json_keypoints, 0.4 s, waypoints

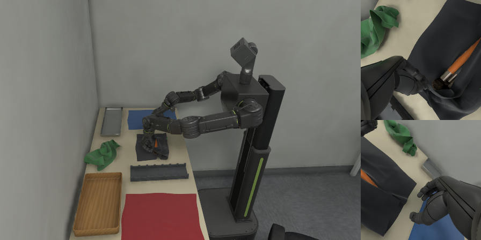R 498 -241 93, 0 0 -100, 100 0 0, 35, tips 13 16 104, 17 63 105, 4 64 105, -10 64 102, -23 66 92. L 548 -14 50, -51 13 -85, -82 20 53, 0, tips 13 -37 104, 19 -42 106, 3 -36 104, -10 -38 102, -23 -40 92. Base. Camera 636 1297 1069, -16 -84 -52, -99 14 7
{"right": {"points": [498.0, -240.1, 213.0, 470.8, -240.5, 92.9, 526.2, -240.6, 93.1], "thumb": [12.6, 15.7, 104.0], "index": [17.4, 63.2, 105.1], "middle": [3.5, 64.1, 105.1], "ring": [-10.4, 64.1, 102.0], "little": [-23.3, 66.1, 92.1]}, "left": {"points": [608.8, -29.5, 151.7, 539.3, -11.8, 55.0, 555.8, -15.9, 44.5], "thumb": [13.3, -36.8, 104.3], "index": [19.2, -42.4, 105.7], "middle": [3.0, -36.1, 104.5], "ring": [-10.4, -38.5, 102.5], "little": [-23.2, -40.0, 91.9]}, "base": [0.0, 0.0, 0.000]}

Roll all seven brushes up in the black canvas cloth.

{"right": {"points": [498.0, -240.1, 213.0, 470.6, -240.6, 92.9, 526.3, -240.6, 93.1], "thumb": [12.8, 15.4, 104.0], "index": [17.4, 63.3, 105.0], "middle": [3.5, 63.9, 104.8], "ring": [-10.5, 63.9, 101.9], "little": [-22.9, 66.7, 91.8]}, "left": {"points": [610.0, -10.2, 150.6, 539.4, -0.8, 53.6, 556.3, -3.0, 43.1], "thumb": [16.8, -65.3, 87.9], "index": [15.0, -23.6, 96.3], "middle": [4.4, -29.2, 100.8], "ring": [-10.4, -39.1, 102.4], "little": [-23.1, -39.9, 91.9]}, "base": [0.0, 0.2, 0.000]}
